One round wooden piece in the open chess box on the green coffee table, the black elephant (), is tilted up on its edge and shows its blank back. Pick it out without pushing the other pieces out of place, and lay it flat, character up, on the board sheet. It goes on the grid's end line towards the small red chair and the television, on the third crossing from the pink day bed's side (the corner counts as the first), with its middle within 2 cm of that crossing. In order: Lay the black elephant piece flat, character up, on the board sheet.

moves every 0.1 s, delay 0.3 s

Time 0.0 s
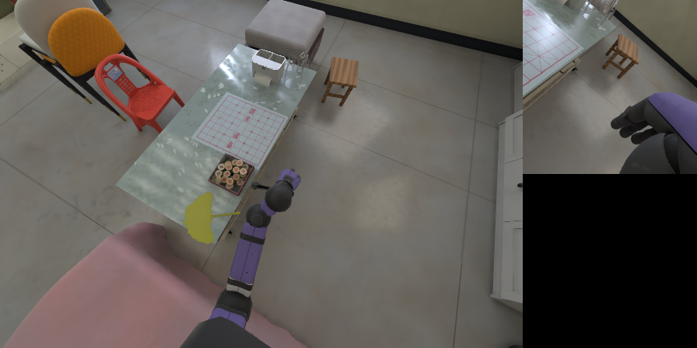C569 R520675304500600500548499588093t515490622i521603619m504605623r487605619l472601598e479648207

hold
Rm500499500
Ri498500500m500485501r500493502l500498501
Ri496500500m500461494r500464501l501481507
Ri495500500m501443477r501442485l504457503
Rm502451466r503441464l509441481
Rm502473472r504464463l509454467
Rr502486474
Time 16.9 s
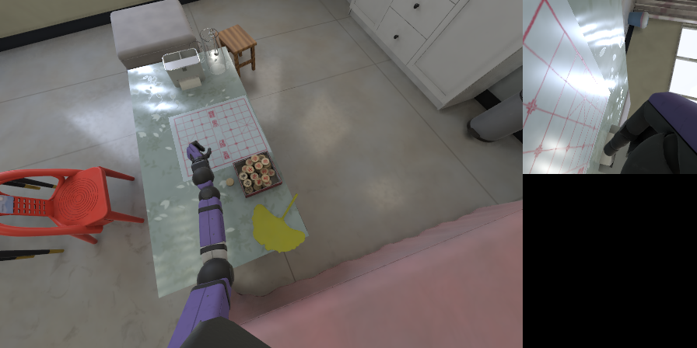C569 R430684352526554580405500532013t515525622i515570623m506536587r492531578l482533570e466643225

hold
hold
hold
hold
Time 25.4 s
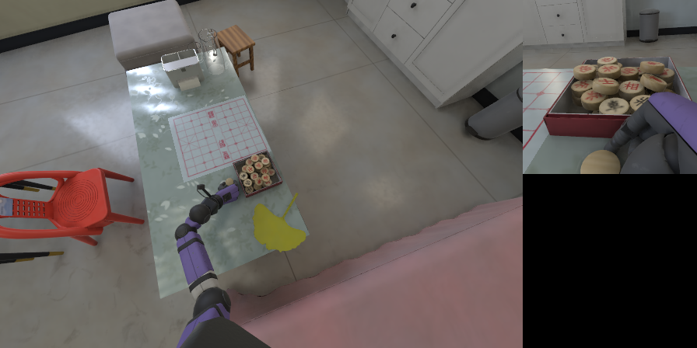C569 R460703315485573567598500522017t516520622i515570623m507535584r492531576l482531567e464648205

R499489501i501495499m500499496r500499496l500500498
R498488501499497498500t501507499i501492499r500500497l500501499
R497486502498494496500
R496487503496492494500
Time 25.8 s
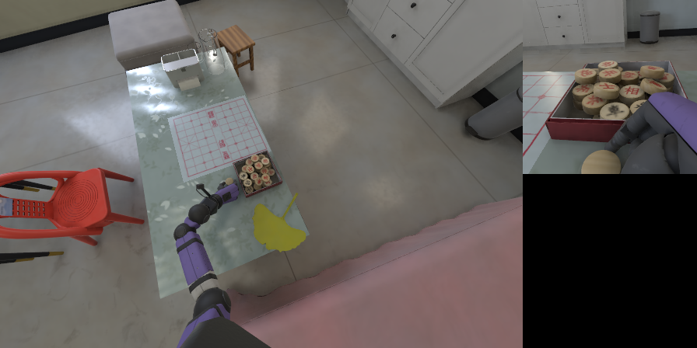C569 R460701315485573566597499523017t515520622i515571623m507533579r492529571l483530563e464648205

R494488504496489493500
R491489506496487492500
R491491506495487490500
R489492506495486490500
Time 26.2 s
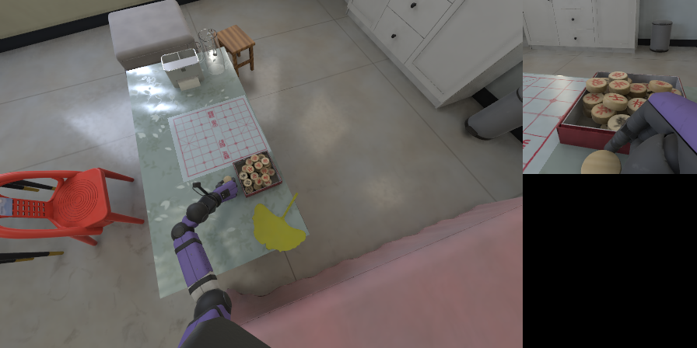C569 R459695316484577562595495531016t516520622i515571623m507532577r492529570l483531561e465648204

R487493507495485490500
R488495506496485489500
R488495507496485489500
R487495507496484489500
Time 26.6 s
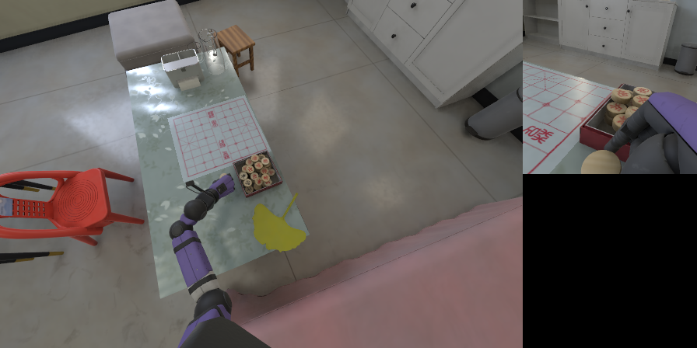C569 R454692318483583553585485550016t516520622i515571623m507532577r492529570l483531561e465648204

R487495507496484488500
R487496506496484488500
R486497507496484488500
R487497508497484488500
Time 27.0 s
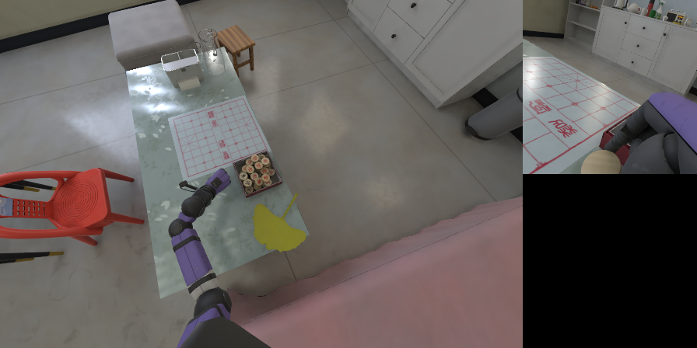C569 R449690321487589544569476568016t516520622i515571623m507532577r492529570l483531561e465648205

R487498507498484488500
R487498506498484488500
R486499506498484488500
R486499507498485488500
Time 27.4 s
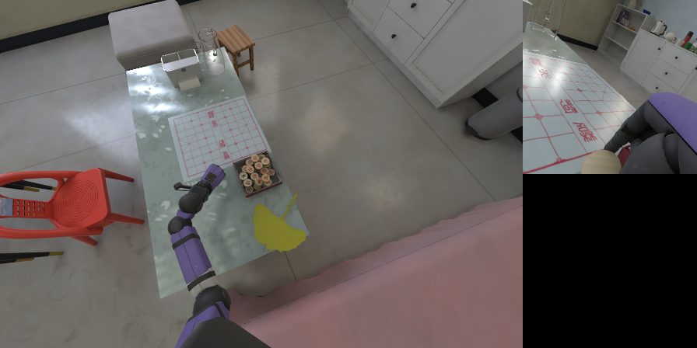C569 R444689324494592538546469583016t516520622i515571623m507532577r492529570l483531561e464648207

R486499506498485488500
R486499506499484488500
R487500506500484487500
R487500506500484487500
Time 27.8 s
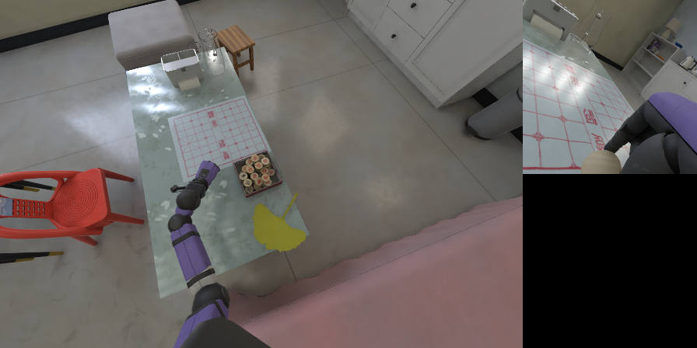C569 R439688326503594534521466592016t516520622i515571623m507532577r492529570l483531561e463647208

R486500506500484488500
R486500506500485488500
R487501505501485487500
R486501505501484487500
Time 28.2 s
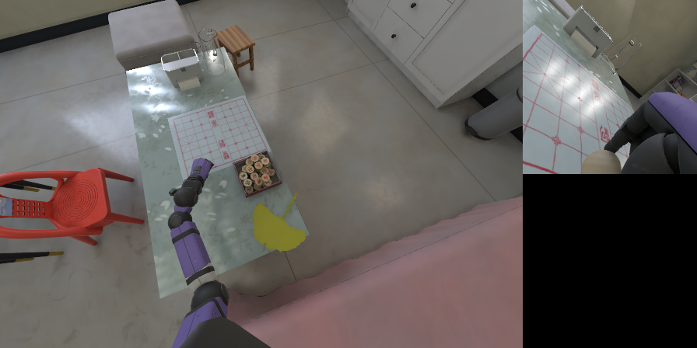C569 R433688329512593535493465594016t516520622i515571623m507532577r492529570l483531561e462647210

R486502505501484488500
R487502506502485488500
R487501506502485488500
R486502505502484487500
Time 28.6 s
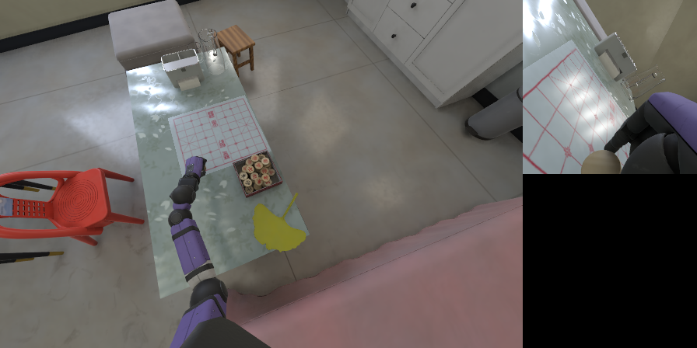C569 R428689331521589540466469589016t516520622i515571623m507532577r492529570l483531561e462646212

R486502505503484487500
R487502505504485488500t501508499m500501499r500500498
R487502505504485488500t501507499i500494499
R487503505504485488500
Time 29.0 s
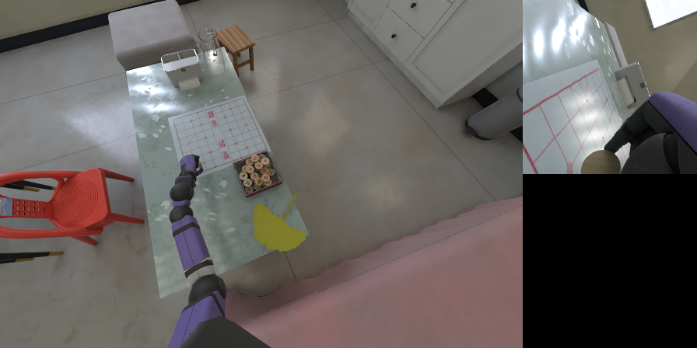C569 R423689334528583548442475578016t516520622i515571623m507532577r492529570l483531561e461646214

R487503505504485488500
R487503505504485488500
R487503505505484488500
R487503505506484488500
